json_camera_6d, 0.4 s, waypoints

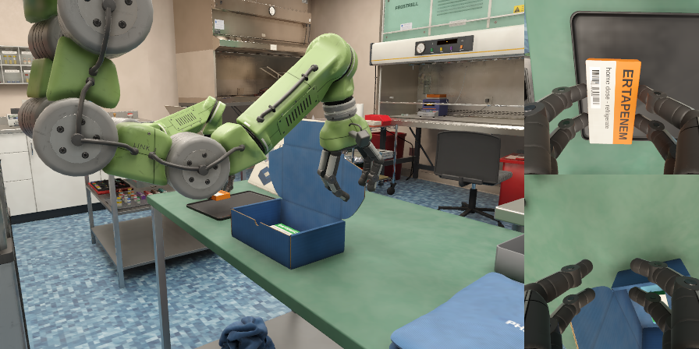R 183 25 802, 24 90 36, -93 32 -16, 39, tips 18 -27 147, 18 28 146, -18 27 147, -18 -28 147. L -150 55 1267, 1 98 22, 77 -15 62, 47, tips 19 32 146, 18 -31 146, -18 -31 146, -18 32 146. Base. Camera 383, -1 -98 -21
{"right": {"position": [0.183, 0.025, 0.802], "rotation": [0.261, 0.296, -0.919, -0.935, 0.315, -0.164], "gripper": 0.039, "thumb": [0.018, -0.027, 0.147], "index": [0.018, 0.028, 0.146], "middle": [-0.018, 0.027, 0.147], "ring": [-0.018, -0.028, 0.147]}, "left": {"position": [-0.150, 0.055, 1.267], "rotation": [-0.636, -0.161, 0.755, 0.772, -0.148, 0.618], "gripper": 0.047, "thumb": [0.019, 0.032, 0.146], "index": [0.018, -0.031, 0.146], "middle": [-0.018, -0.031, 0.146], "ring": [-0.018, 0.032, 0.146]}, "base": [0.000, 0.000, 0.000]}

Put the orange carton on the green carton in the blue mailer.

{"right": {"position": [0.183, 0.025, 0.802], "rotation": [0.261, 0.297, -0.918, -0.935, 0.316, -0.164], "gripper": 0.040, "thumb": [0.018, -0.028, 0.147], "index": [0.018, 0.028, 0.147], "middle": [-0.018, 0.028, 0.147], "ring": [-0.018, -0.028, 0.147]}, "left": {"position": [-0.120, 0.016, 1.215], "rotation": [-0.629, -0.162, 0.760, 0.777, -0.145, 0.612], "gripper": 0.033, "thumb": [0.019, 0.026, 0.145], "index": [0.018, -0.023, 0.144], "middle": [-0.018, -0.023, 0.144], "ring": [-0.018, 0.023, 0.144]}, "base": [0.000, 0.000, 0.000]}
